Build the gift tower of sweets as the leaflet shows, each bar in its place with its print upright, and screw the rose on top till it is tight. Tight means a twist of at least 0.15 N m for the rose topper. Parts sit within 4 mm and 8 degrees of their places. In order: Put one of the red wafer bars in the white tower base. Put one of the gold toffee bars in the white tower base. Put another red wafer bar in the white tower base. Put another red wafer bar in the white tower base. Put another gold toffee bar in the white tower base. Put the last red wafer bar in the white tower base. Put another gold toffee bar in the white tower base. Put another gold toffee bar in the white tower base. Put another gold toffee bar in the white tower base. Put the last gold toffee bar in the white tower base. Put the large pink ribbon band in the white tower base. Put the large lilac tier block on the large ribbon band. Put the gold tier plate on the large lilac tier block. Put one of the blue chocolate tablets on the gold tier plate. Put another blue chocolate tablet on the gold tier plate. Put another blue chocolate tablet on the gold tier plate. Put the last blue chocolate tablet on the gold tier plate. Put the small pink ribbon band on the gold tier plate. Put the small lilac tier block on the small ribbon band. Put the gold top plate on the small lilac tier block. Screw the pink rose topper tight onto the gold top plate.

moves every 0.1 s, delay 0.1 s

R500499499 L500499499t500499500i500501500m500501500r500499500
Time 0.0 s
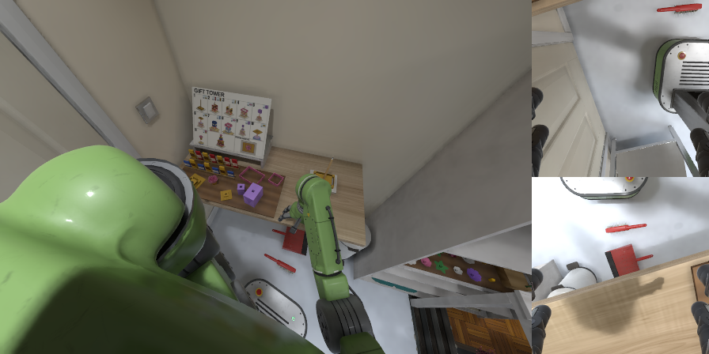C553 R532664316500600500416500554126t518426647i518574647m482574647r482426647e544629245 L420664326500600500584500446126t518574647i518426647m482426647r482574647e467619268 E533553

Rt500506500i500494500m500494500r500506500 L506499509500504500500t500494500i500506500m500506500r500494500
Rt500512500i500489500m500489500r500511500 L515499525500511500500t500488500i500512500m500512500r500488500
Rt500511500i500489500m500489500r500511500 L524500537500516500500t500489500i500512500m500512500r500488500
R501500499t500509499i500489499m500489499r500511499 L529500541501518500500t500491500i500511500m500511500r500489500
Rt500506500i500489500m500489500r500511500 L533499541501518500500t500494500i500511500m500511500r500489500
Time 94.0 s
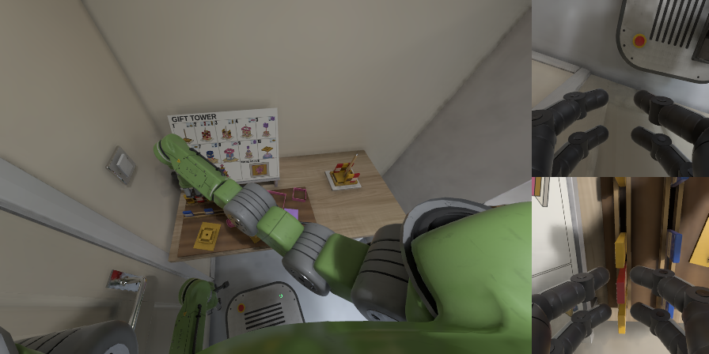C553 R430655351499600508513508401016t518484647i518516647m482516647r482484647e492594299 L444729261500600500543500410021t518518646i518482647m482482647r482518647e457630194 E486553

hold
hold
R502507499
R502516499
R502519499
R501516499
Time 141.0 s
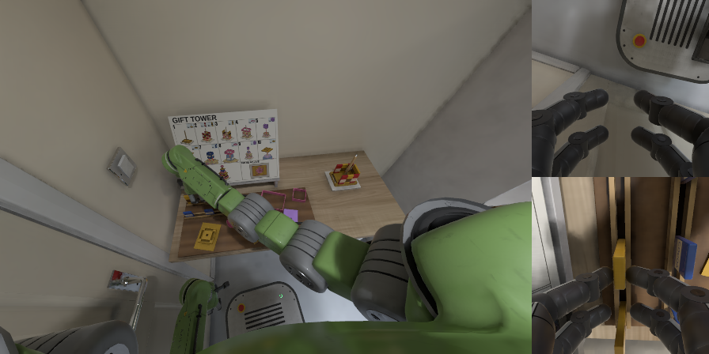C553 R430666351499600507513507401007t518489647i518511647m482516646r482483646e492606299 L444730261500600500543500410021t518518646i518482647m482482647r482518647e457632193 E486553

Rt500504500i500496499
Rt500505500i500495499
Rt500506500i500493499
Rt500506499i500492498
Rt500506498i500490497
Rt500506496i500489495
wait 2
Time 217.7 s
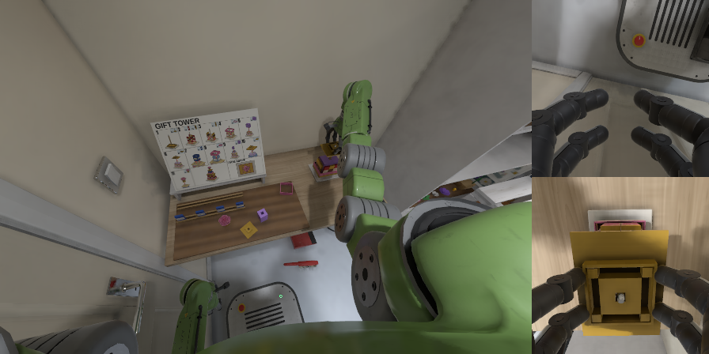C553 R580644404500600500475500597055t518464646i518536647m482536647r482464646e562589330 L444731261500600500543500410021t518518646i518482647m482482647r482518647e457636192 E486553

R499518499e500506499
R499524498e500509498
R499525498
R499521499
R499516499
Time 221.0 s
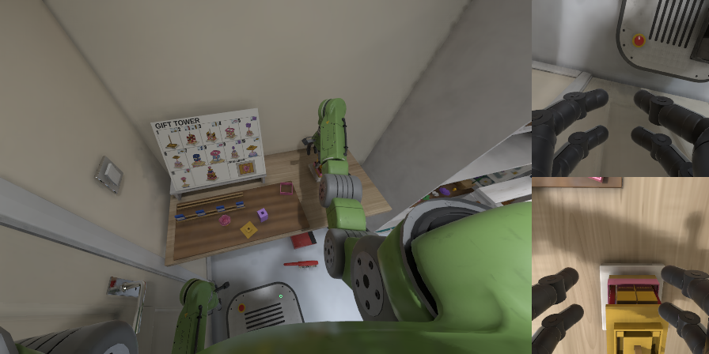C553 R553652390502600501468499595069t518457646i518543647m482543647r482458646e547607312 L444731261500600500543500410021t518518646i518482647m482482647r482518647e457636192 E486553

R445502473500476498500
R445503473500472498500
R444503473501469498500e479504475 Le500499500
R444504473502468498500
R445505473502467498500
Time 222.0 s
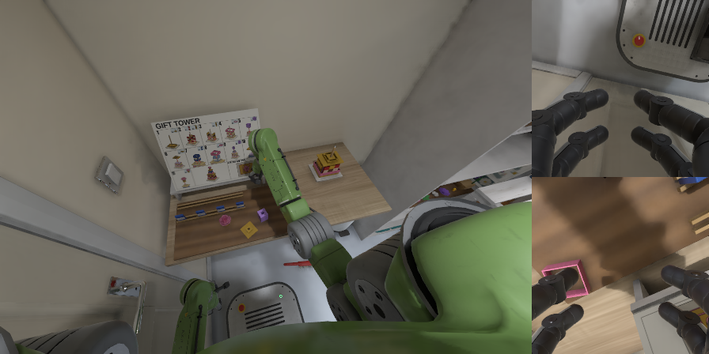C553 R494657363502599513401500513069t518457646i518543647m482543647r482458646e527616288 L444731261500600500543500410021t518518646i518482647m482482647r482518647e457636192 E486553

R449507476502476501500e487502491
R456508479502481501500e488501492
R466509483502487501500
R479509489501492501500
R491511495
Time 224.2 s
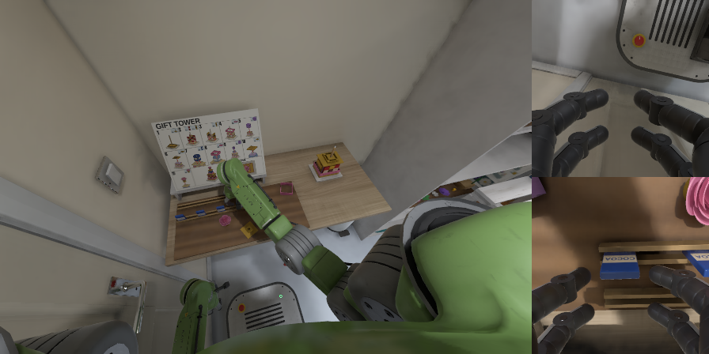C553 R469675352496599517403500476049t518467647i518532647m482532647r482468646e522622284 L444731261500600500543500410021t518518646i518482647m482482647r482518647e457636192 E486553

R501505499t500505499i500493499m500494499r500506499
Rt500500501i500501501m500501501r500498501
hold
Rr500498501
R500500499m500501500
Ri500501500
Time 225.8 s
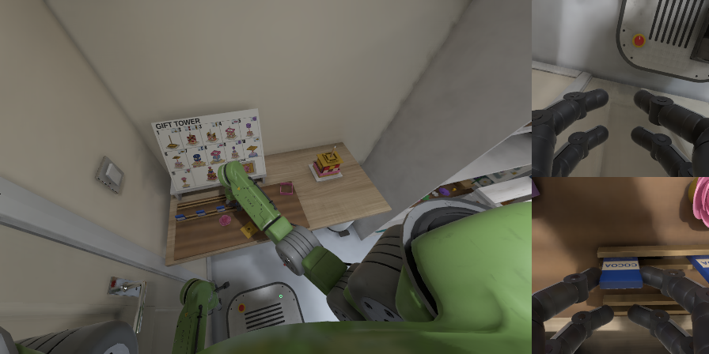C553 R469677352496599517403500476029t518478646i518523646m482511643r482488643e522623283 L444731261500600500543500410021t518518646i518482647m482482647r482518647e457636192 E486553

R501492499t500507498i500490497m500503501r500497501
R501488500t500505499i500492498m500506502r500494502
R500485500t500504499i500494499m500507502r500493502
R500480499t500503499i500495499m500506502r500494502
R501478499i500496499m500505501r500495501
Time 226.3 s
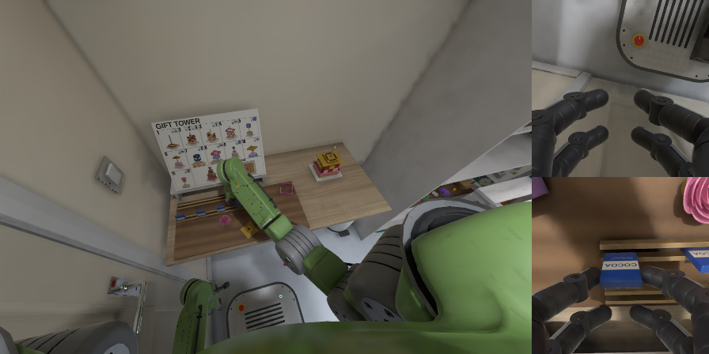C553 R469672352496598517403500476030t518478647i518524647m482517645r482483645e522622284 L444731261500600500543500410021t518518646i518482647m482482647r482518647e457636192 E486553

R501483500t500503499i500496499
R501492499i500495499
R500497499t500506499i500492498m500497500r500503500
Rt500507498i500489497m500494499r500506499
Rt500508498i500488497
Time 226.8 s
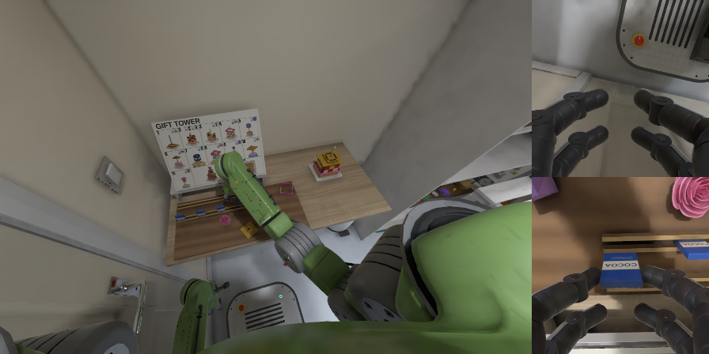C553 R469666352496598517403500476030t518478647i518524647m482518645r482482645e522619284 L444731261500600500543500410021t518518646i518482647m482482647r482518647e457636192 E486553

Rt500506498i500490497m500498499r500502499
R503499500500501500500t500504498i500494498m500502500r500498500
R515495503500504500500t500503499i500495499m500504501r500496501
R529490506500507500500i500496499m500505501r500495501
R541488509500511501500i500495499m500502501r500498501
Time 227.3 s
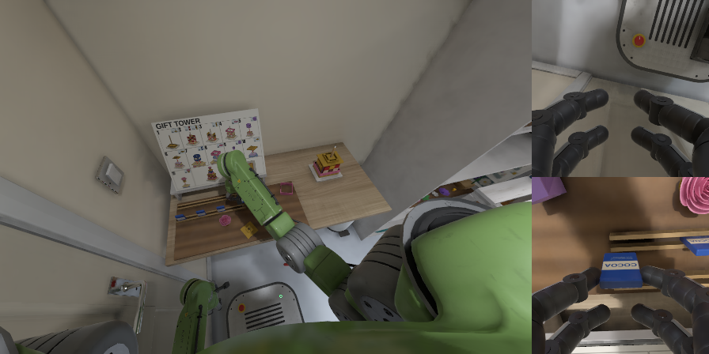C553 R476664353497598517402500481030t518478647i518524647m482518645r482481645e524619284 L444731261500600500543500410021t518518646i518482647m482482647r482518647e458636192 E486553

R549487511500514500500t500505499i500493498m500499500r500501500
R553487513500516500500t500506498i500491497m500497499r500503499e517494498 Le500501500
R553486514500516500500
R552486514500517499500i500493499m500499500r500501500
R552486514500518499500t500505499
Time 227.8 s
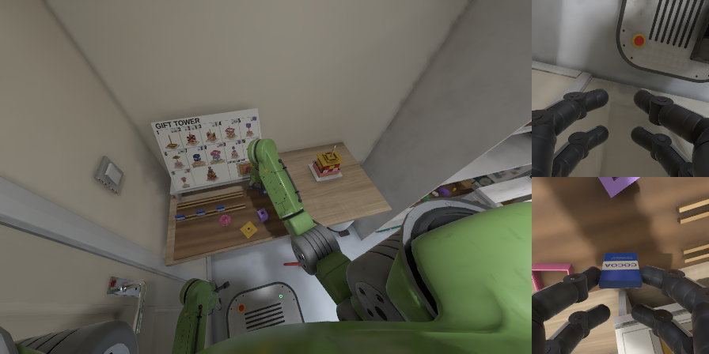C553 R502656361501598518401499510030t518478647i518524646m482517645r482483645e533617283 L444731261500600500543500410021t518518646i518482647m482482647r482518647e457636192 E486553

R552487515500518499500i500493498
R552487515500518499500m500501500r500499500
R552486515500519499500t500504499i500494498m500502500r500498500
R552486515500519499500t500504499i500496499m500503501r500497501
R551485516500519499500t500503499m500503501r500497501
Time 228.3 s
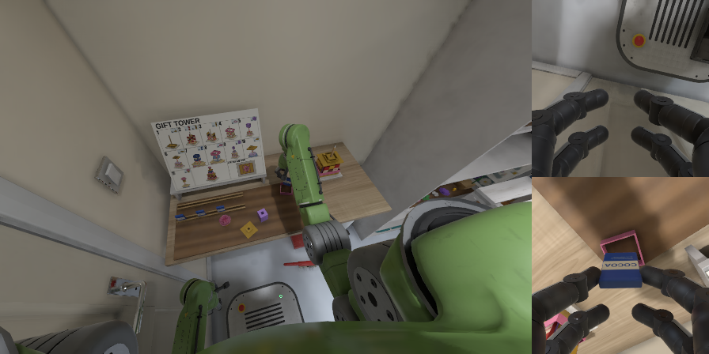C553 R531649369507598516410499543030t518478647i518524647m482519645r482481645e540614288 L444731261500600500543500410021t518518646i518482647m482482647r482518647e457636192 E486553

R551485517500519499500
R551485517500519499500i500495499e513487520
R550486517501519499500t500504499m500499500r500501500e514485520 Le500499501
R550486518501519499500i500494498m500498499r500502499
R550486519501518499500t500505498i500493498
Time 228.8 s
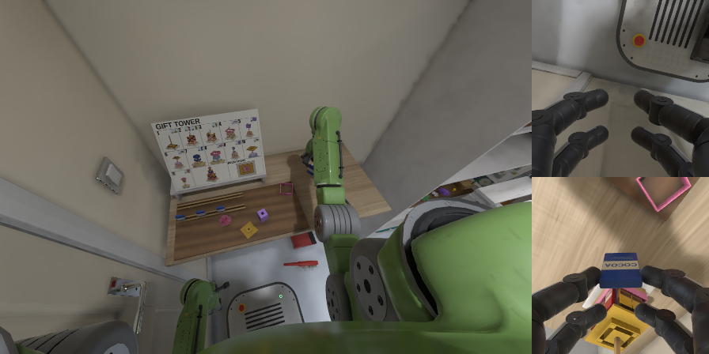C553 R558642379512598512431500572030t518478647i518524647m482520646r482480646e547607299 L444732261500600500543500410021t518518646i518482647m482482647r482518647e457636192 E486553

R549485520501518499500
R548485521501518500500t500505499
R548485523501517500500t500506499i500491498m500497500r500503500
R547487525501516499500t500508498i500489497m500495499r500505499
R543489529501515499500i500490497m500496499r500504499
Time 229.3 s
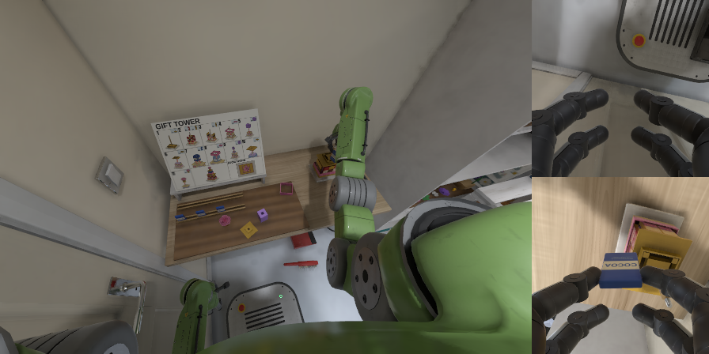C553 R584635391516598508458500591030t518478647i518524646m482516645r482483645e558598315 L444732261500600500543500410021t518518646i518482647m482482647r482518647e457636192 E486553

R535492532501514499500t500506498i500492498m500500499r500500499
R516502532501512499500t500504499i500494499m500503501r500497501
R497512528502509499500i500495499m500505501r500495501
R488521517t500503499i500496499r500495501
R488524507t500502499m500504501r500496501
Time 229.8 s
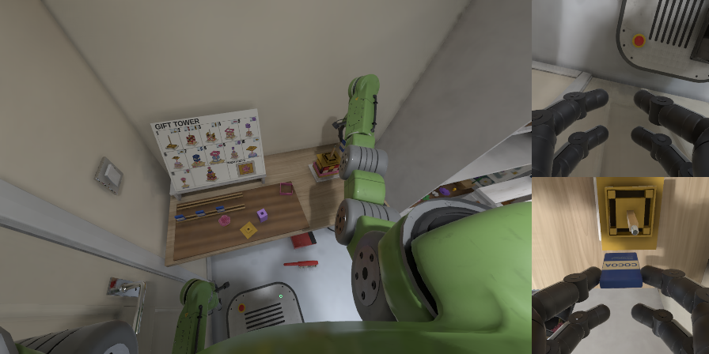C553 R592639406518598504476500597030t518478647i518524647m482519645r482481645e563589329 L444731260500600500543500410021t518518646i518482647m482482647r482518647e457636192 E486553

R492522502i500496499
R496516500t500504499i500494498m500499500r500501500
R498509499t500507498i500490497m500495498r500505498
Rt500509498i500488497m500493498r500507498
Ri500489497
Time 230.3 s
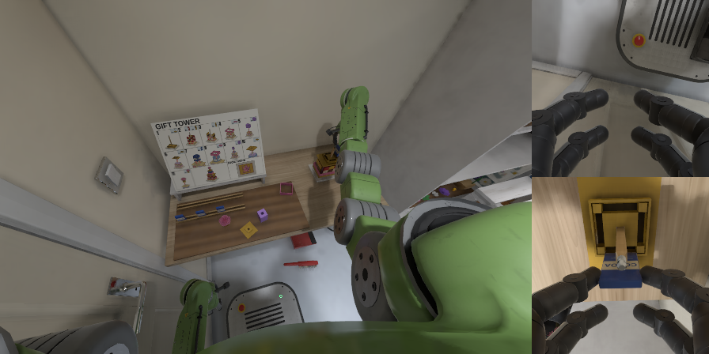C553 R590647407518598505475499597029t518478647i518524646m482516644r482483644e562593329 L444731261500600500543500410021t518518646i518482647m482482647r482518647e457636192 E486553

Rt500507498i500490498m500498500r500502500
Rt500505498i500492498m500502501r500499501
Rt500504498i500494498m500504501r500496501
R499498498t500503499i500495499m500505501r500495501
R498498498m500504501
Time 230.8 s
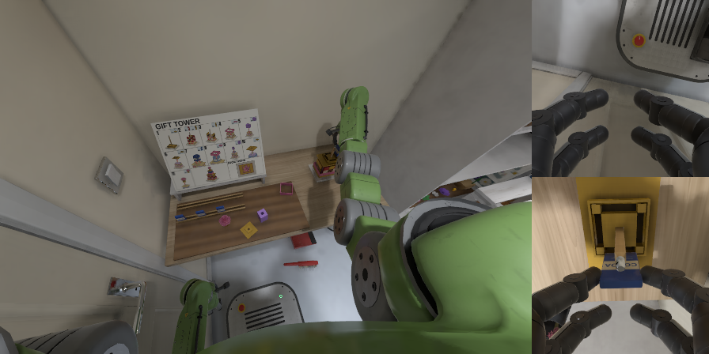C553 R590647407518598505475499597030t518478647i518524647m482517645r482482645e562594328 L444731261500600500543500410021t518518646i518482647m482482647r482518647e457636192 E486553

Ri500494499m500502501r500498501
Rt500506499i500491498m500498500r500503500
Rt500507498i500490497m500496499r500504499
Ri500491498m500497499r500503499
R499500498t500505499i500494499m500501500r500499500
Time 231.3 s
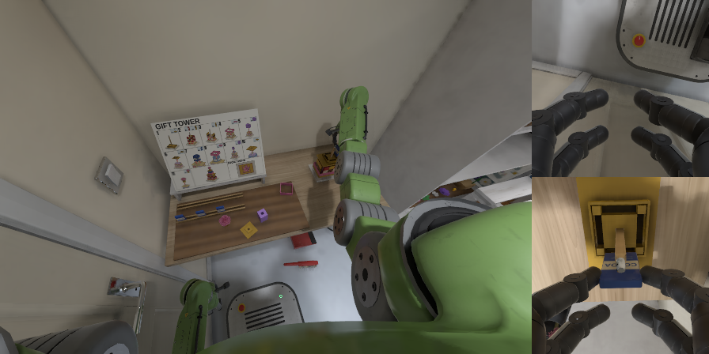C553 R590646407518598505475499597030t518478647i518524647m482516645r482483645e562594328 L444732261500600500543500410021t518518646i518482647m482482647r482518647e457636192 E486553

R499503498t500503499i500495499m500503501r500497501
R499506499500501499500i500496499m500504501r500496501
R499507499t500502499r500496501
R499507499500500500500i500496499m500503501
R499507499t500503499m500501500r500499500
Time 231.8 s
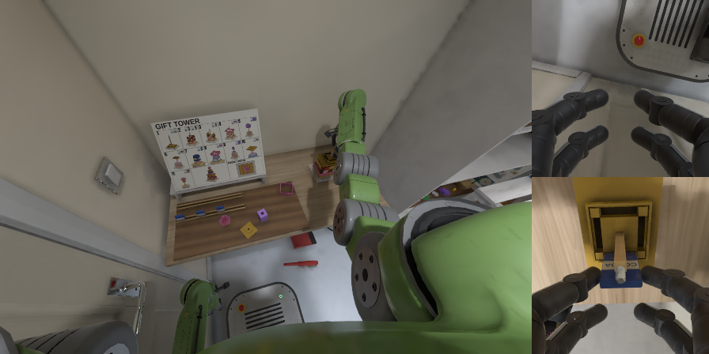C553 R590650407518598505476500597031t518477647i518524647m482520646r482479646e561595328 L444731260500600500543500410021t518518646i518482647m482482647r482518647e457636192 E486553

R499505499t500505499i500493498m500498499r500503499
Rt500507498i500491497m500495498r500505498
R500499498i500490497m500495499r500505499
hold
Ri500492498m500499500r500501500
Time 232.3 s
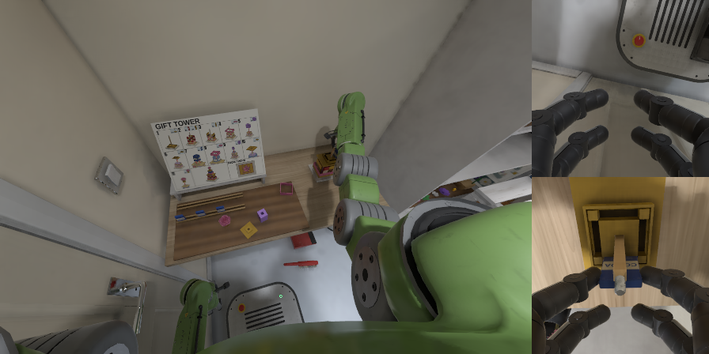C553 R590652407518598505476499597030t518478647i518524647m482516645r482484645e561596328 L444731261500600500543500410021t518518646i518482647m482482647r482518647e457636192 E486553

Rt500503499i500496499
Rt500499500i500499500m500501500r500499500
Ri500501500m500502500r500498500
Rt500498500i500502500m500503500r500497500
Rt500498500i500502500m500504500r500496500
Rt500497500i500503500m500504500r500496500
Rt500494500i500505500m500509501r500492501
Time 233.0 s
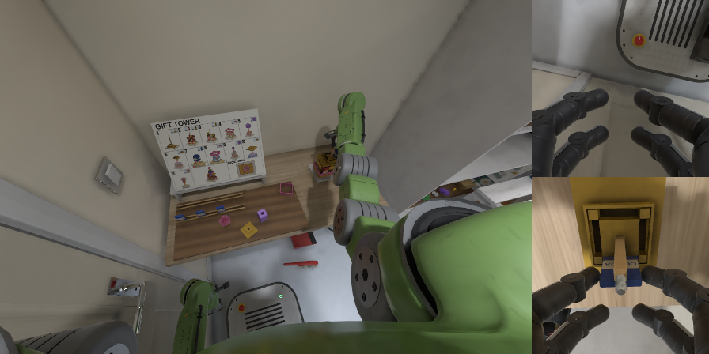C553 R590652407518598505476499597035t518475647i518526647m482519645r482481645e561596328 L444731261500600500543500410021t518518646i518482647m482482647r482518647e457636192 E486553

Ri500504500m500509502r500492502
Rt500497500r500492502
Rm500504501r500495501
Rm500502500
hold
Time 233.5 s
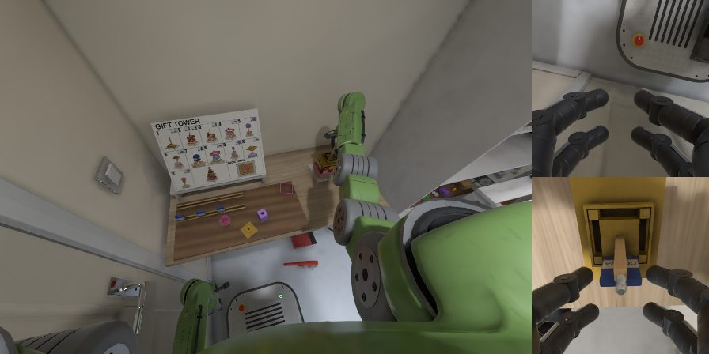C553 R590652407518598505476499597044t518470647i518530647m482528647r482471647e561596328 L444731261500600500543500410021t518518646i518482647m482482647r482518647e457636192 E486553

R498492498m500501500
R497480498
R485479495500498500500
R463492488500494500500e481509488 Le500501501
R447504482500491500500
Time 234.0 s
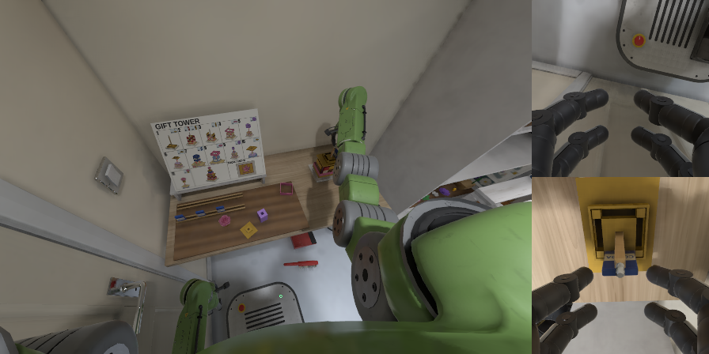C553 R585646405518598506474499596044t518470647i518530647m482529647r482470647e557597325 L444731260500600500543500410021t518518646i518482647m482482647r482518647e457636192 E486553

R441508479499488500500
R442508478499485500500
R442508477499482500500
R442508476499480500500
R443508475499480501500
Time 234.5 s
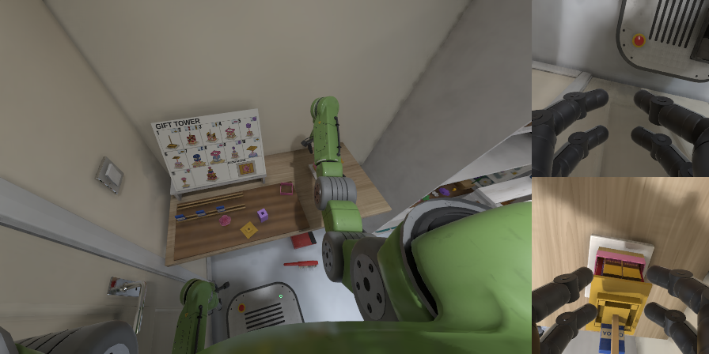C553 R555649395516598511449499586044t518470647i518530647m482529647r482470647e544609312 L444731261500600500543500410021t518518646i518482647m482482647r482518647e457636192 E486553

R444507474499479501500
R444507474499478501500
R444507474499477500500e483507477 Le500501500
R444507473499476500500
R445507473499476501500
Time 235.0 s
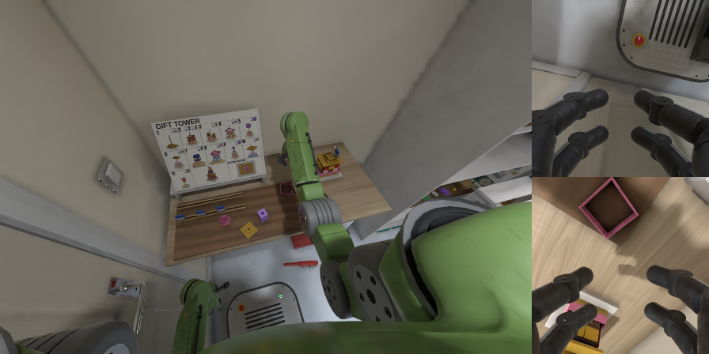C553 R525653382511598516419500558044t518470647i518530647m482529647r482470647e534614299 L444731261500600500543500410021t518518646i518482647m482482647r482518647e457636192 E486553

R445507473499477501500
R446507473499477500500
R446506472499477500500
R446506472499478501500
R447505472499480501500
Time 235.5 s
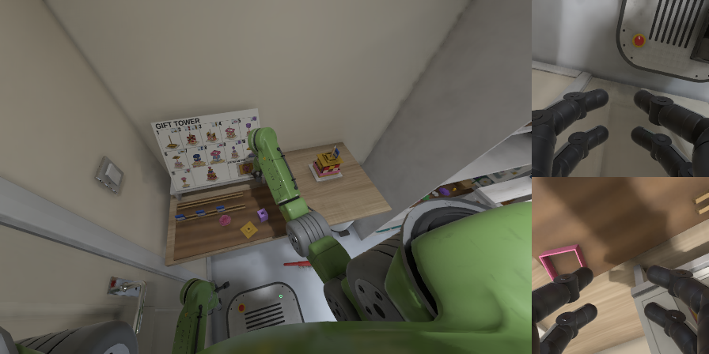C553 R495657367504598518402501518044t518470647i518530647m482529647r482470647e526617290 L444731261500600500543500410021t518518646i518482647m482482647r482518647e457636192 E486553

R447505471500481501500
R447505471500482501500e484499492
R447506472499484501500e482498494
R447505471499485501500e480498495
R447506471500488500500e478497495
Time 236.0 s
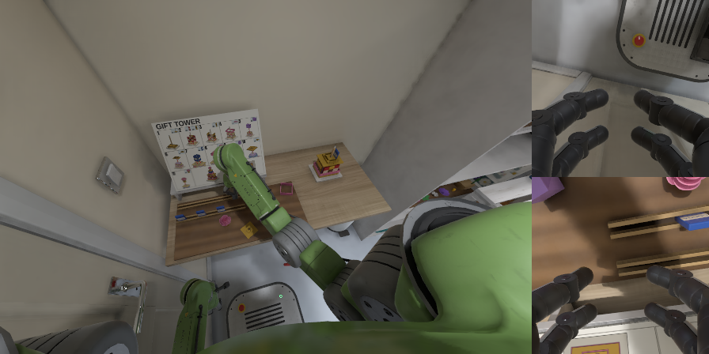C553 R465660352498599517401500485044t518470647i518530647m482529647r482470647e517617286 L444732261500600500543500410021t518518646i518482647m482482647r482518647e457636192 E486553

R447505471500493501500
R448504471
R450504473
R455504476
R464503481
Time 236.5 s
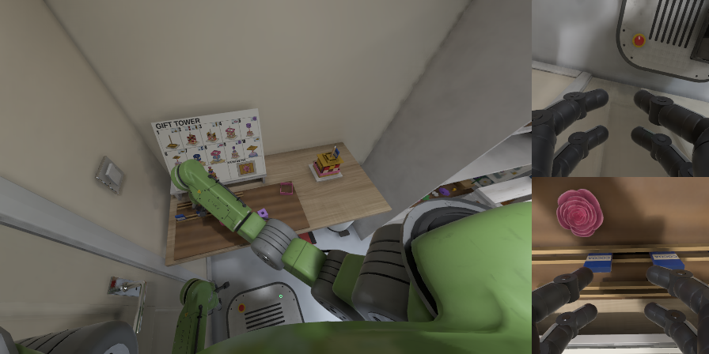C553 R437663337497599517403501476044t518470647i518530647m482529647r482470647e502614284 L444731261500600500543500410021t518518646i518482647m482482647r482518647e457636192 E486553

R477505487
R491509494
R500509499
R502505500
hold
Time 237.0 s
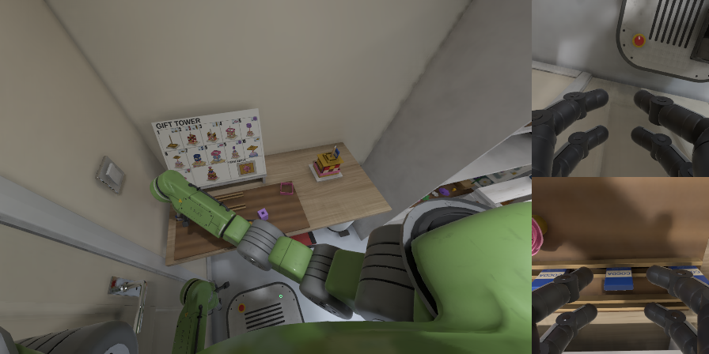C553 R429667332496599517403500476044t518470647i518530647m482529647r482470647e498614284 L444731261500600500543500410021t518518646i518482647m482482647r482518647e457636192 E486553

hold
hold
hold
hold
R503499500
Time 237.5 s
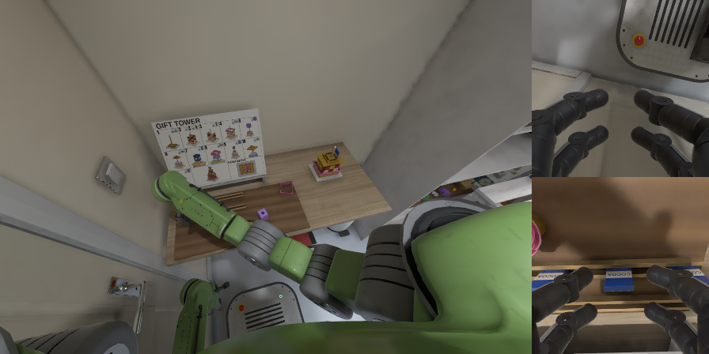C553 R429667332496599517403500476044t518470647i518530647m482529647r482470647e498614284 L444731261500600500543500410021t518518646i518482647m482482647r482518647e458636192 E486553

hold
R502500500
hold
hold
R502509499
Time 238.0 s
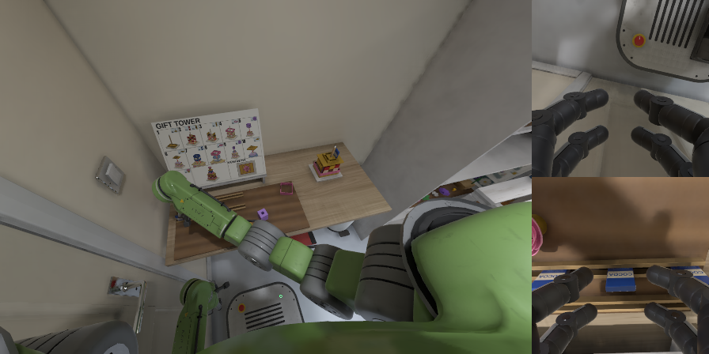C553 R429667332496599517403500476044t518470647i518530647m482529647r482470647e498614284 L444731261500600500543500410021t518518646i518482647m482482647r482518647e457636192 E486553

R502519499
R501521499
R501517500
R501513499
R502509499
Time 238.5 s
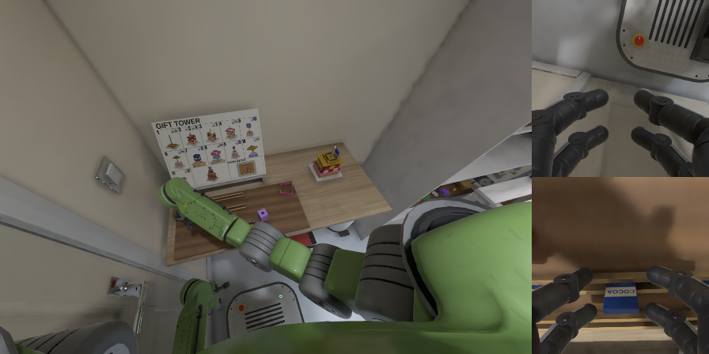C553 R429677332496599517403500476044t518470647i518530647m482529647r482470647e499617284 L444731261500600500543500410021t518518646i518482647m482482647r482518647e458636192 E486553

R502505499
hold
R501499500
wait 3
Rt500506500i500494500m500495500r500505500
hold
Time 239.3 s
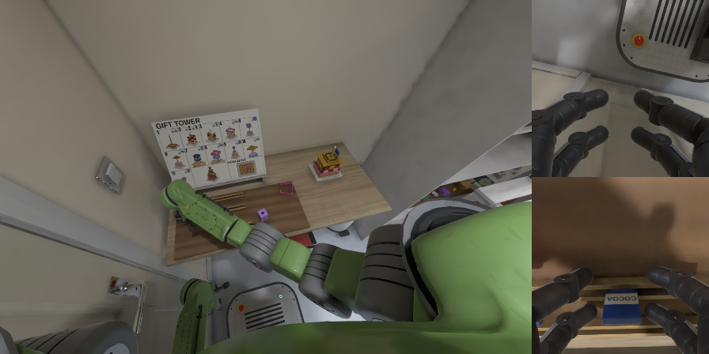C553 R429678332496599517403500476042t518471647i518529647m482529647r482471647e499618284 L444731261500600500543500410021t518518646i518482647m482482647r482518647e458636192 E486553

Rt500506500m500495500r500505500
Rt500504500i500495500m500495500r500505500
Rt500504499i500494499m500495499r500505499
Rt500508498i500489497m500490497r500511497
R501498499t500501500i500499500m500498500r500503500
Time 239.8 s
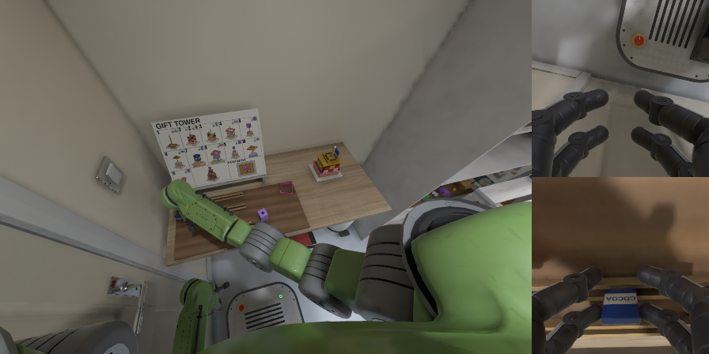C553 R429678332496599517403500476023t518480646i518519646m482523646r482477646e499618284 L444731261500600500543500410021t518518646i518482647m482482647r482518647e458636192 E486553

R501495499m500498500
R501491499m500497500
R501487499r500503500
R501482500t500499500m500496500r500504499
R501478500
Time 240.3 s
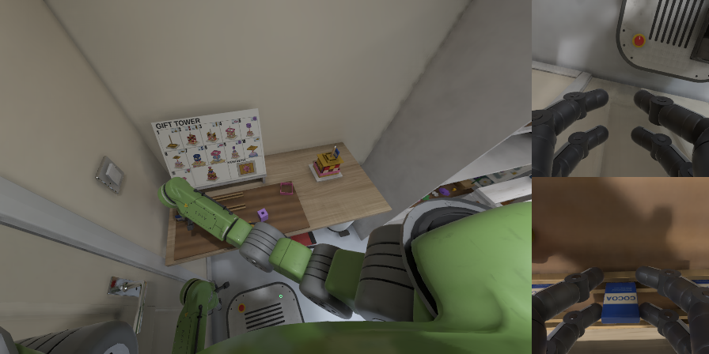C553 R429673332495598517403500476026t518479647i518521647m482524647r482476647e499616284 L444731261500600500543500410021t518518646i518482647m482482647r482518647e458636192 E486553

R501480499m500495500r500505499
R501487499m500495499r500505499
R501494499
Rm500494498r500506498
hold
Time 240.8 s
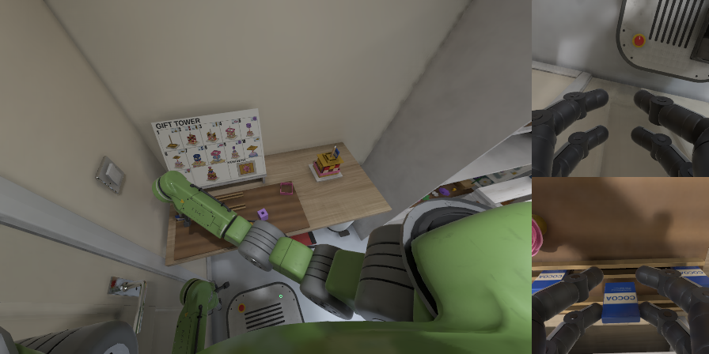C553 R429667332496599517403500476026t518478647i518521647m482523648r482477647e498615284 L444731261500600500543500410021t518518646i518482647m482482647r482518647e457636192 E486553

Rm500494498
Rr500506498
R508497503m500493498r500507498
R519492510m500493497
R531489517
R541488521500502500500
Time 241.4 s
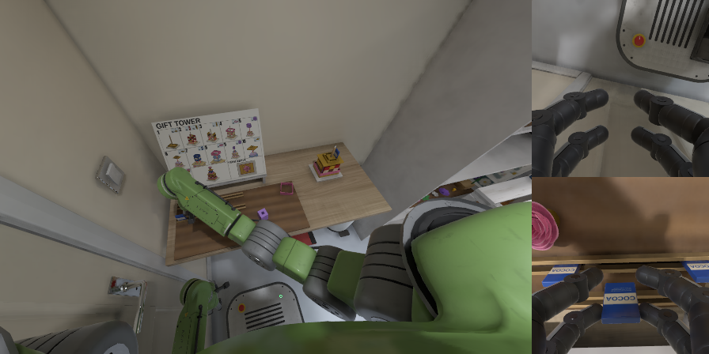C553 R436665337495598517403499476027t518478647i518521647m482523647r482477647e503616285 L445731261500600500543500410021t518518646i518482647m482482647r482518647e458636192 E486553

R546488523500506499500m500492498r500508498
R547489524500511499500e522498504 Le501500500
R547489524500514499500
R547489524500515499500r500509498
R547490524500516500500
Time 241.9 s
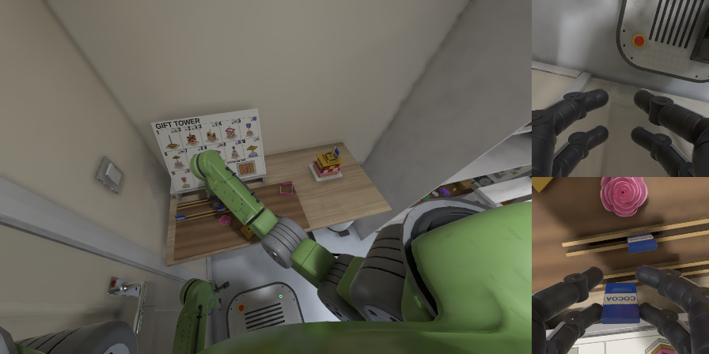C553 R458659348498598517400499492027t518478647i518521647m482523647r482477647e513616286 L444731261500600500543500410021t518518646i518482647m482482647r482518647e457636192 E486553

R547491524500517500500m500491498
R548491524500517499500
R547490524500518499500r500509497
R548491523499518499500m500490498r500510497
R548490523500518499500
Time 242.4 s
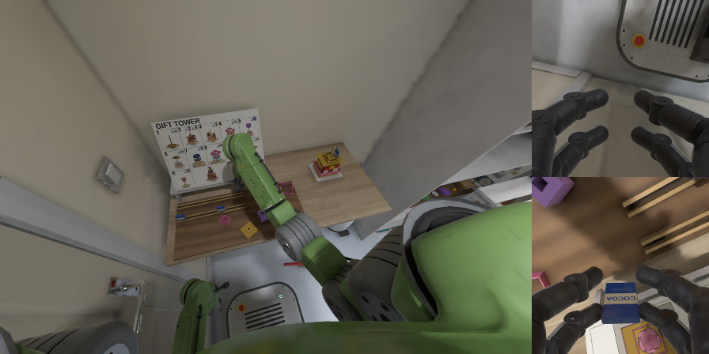C553 R486654363504599516404499527027t518478647i518521647m482523647r482477647e523615291 L444731261500600500543500410021t518518646i518482647m482482647r482518647e457636192 E486553

R547490523500518500500m500490497
R547491523500519500500m500489497r500510497
R547492523500519499500
R548492523500518499500e513490515
R547492521500518500500r500511497e514490516
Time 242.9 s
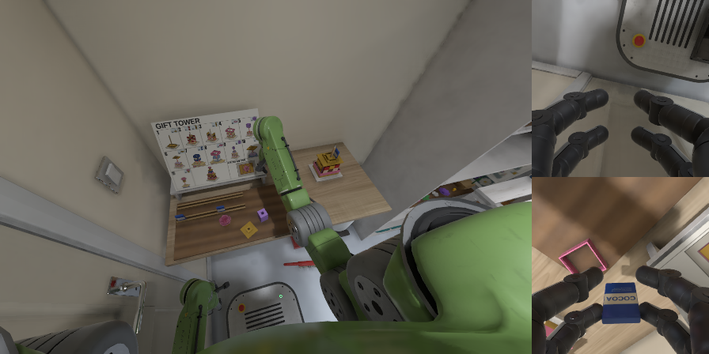C553 R512650376509599513419500559027t518478647i518521647m482523647r482477647e530612299 L444732261500600500543500410021t518518646i518482647m482482647r482518647e457636192 E486553

R548491521500518500500e514491518
R548491522501518500500m500488496e515492520
R548491522501518500500e515491520
R549492521500517499500e516489521
R548492520500517499500e517487521
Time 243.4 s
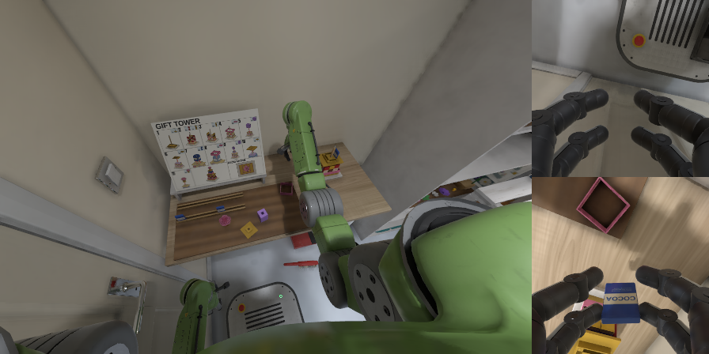C553 R538645388513599509443500582027t518478647i518521647m482522647r482477647e539607310 L444731261500600500543500410021t518518646i518482647m482482647r482518647e457636192 E486553

R548492520501517500500m500488496r500512496
R548492520501516500500
R548492520501514500500
R547493519501514499500r500513496
R539498514501511499500m500487496
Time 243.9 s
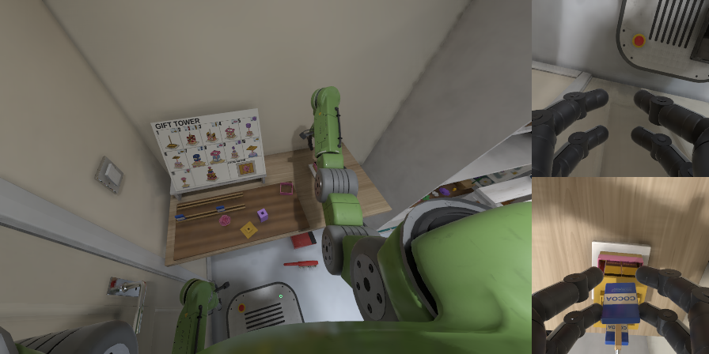C553 R564642400515599505469500595027t518478647i518521647m482522647r482477647e550599322 L444731261500600500543500410021t518518646i518482647m482482647r482518647e457636192 E486553

R526506508501507500500
R513512503501503500500
R504513501501501499500
R499509499r500514496
R498504498
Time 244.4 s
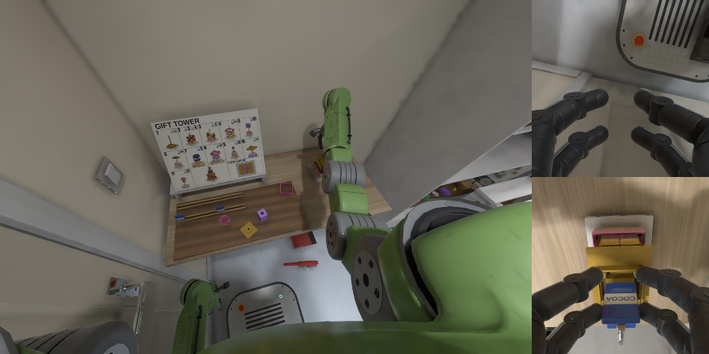C553 R571647402515599504476500597027t518478647i518521647m482522647r482477647e553599324 L444731260500600500543500410021t518518646i518482647m482482647r482518647e457636192 E486553

hold
Rm500486496
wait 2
Rr500515496
R498498499
Rr500515495
Rm500485495
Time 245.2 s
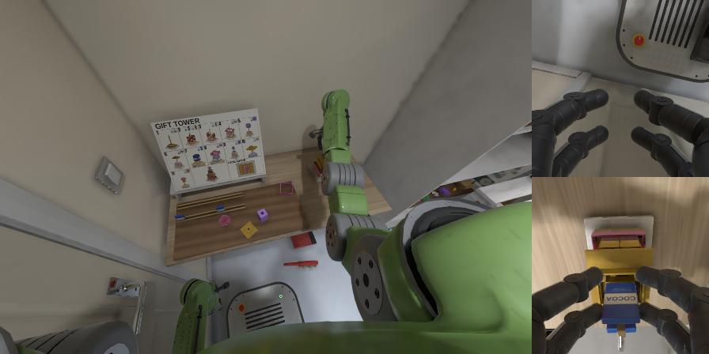C553 R571647402515599504476499597027t518478647i518521647m482523647r482478647e553600324 L444731261500600500543500410021t518518646i518482647m482482647r482518647e457636192 E486553

Rr500515495
hold
R499499498
R499501498499500499500
R498503498m500484495
R498503499499500499500r500516495
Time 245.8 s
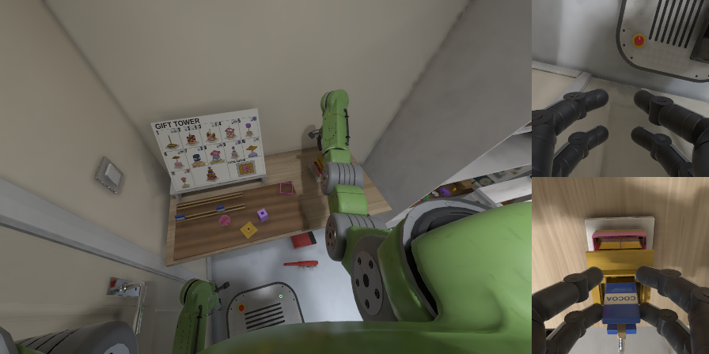C553 R571648402516599504476500597027t518478647i518521647m482523647r482478647e552600324 L444731261500600500543500410021t518518646i518482647m482482647r482518647e457636192 E486553

R499504498r500516494
R500505498
R500507498
R500507499m500483495
R499506499
